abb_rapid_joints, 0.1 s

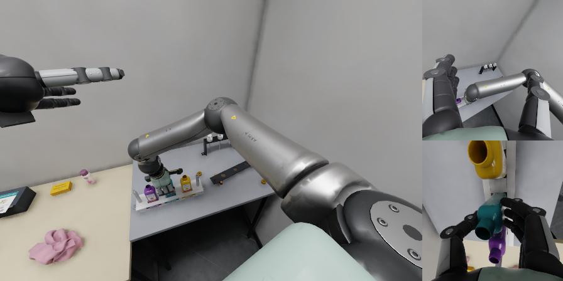R joints 90 8 -117 77 -69 -8 -5, 598 -86 957, 19 -17 -97, -94 24 -23, 37, tips 0 -26 144, 23 22 146, 0 28 147, -23 25 147. L joints 93 45 -46 128 -65 -8 -126, 514 5 1493, 57 -75 -33, -68 -66 33, 126, tips 0 76 145, 23 -74 147, 0 -74 147, -23 -74 147. Torso joints 880. Base. Camera 128 -42 1614, 64 -39 -66, -52 -86 0
T_ROB_R: MoveAbsJ [90.4,8.5,-117.2,77.4,-68.8,-7.7,-4.7], vmax, fine, tool0;
T_ROB_R: g_MoveTo 36.6;
T_ROB_R: Set_thumb [0.0,-26.4,144.0];
T_ROB_R: Set_index [23.0,22.4,146.2];
T_ROB_R: Set_middle [0.0,27.9,146.8];
T_ROB_R: Set_ring [-23.0,24.8,146.5];
T_ROB_L: MoveAbsJ [93.4,45.5,-45.8,127.8,-65.2,-7.8,-126.2], vmax, fine, tool0;
T_ROB_L: g_MoveTo 126.1;
T_ROB_L: Set_thumb [0.0,75.8,144.9];
T_ROB_L: Set_index [23.0,-74.1,146.5];
T_ROB_L: Set_middle [0.0,-74.1,146.5];
T_ROB_L: Set_ring [-23.0,-74.1,146.5];
Set_torso [879.7];
Set_base [0.0,0.0,0.0];

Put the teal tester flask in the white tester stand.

T_ROB_R: MoveAbsJ [89.1,8.0,-117.8,76.2,-67.8,-8.3,-5.2], vmax, fine, tool0;
T_ROB_R: g_MoveTo 21.9;
T_ROB_R: Set_thumb [0.0,-16.9,141.5];
T_ROB_R: Set_index [23.0,18.0,144.7];
T_ROB_R: Set_middle [0.0,19.9,144.7];
T_ROB_R: Set_ring [-23.0,18.8,144.5];
